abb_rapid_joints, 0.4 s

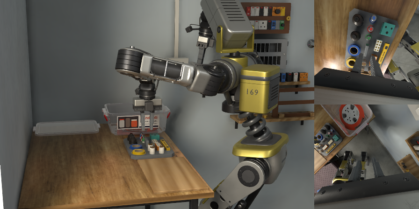R joints 127 57 -77 131 127 -103 66, 269 -181 323, 16 5 -99, 26 -96 -1, 30. L joints 114 49 -121 129 -85 71 28, 332 175 94, 0 0 -100, -74 -68 0, 22. Torso joints 316. Base. Camera -572 1674 594, 48 -85 -23, -87 -50 1
T_ROB_R: MoveAbsJ [126.9,56.6,-77.2,130.5,126.5,-102.9,65.9], vmax, fine, tool0;
T_ROB_R: g_MoveTo 29.9;
T_ROB_L: MoveAbsJ [114.1,48.9,-120.7,129.4,-85.2,70.8,28.1], vmax, fine, tool0;
T_ROB_L: g_MoveTo 22.3;
Set_torso [315.8];
Set_base [0.0,0.0,0.0];

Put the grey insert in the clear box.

T_ROB_L: MoveAbsJ [109.3,48.1,-123.0,128.4,-91.0,67.5,29.3], vmax, fine, tool0;
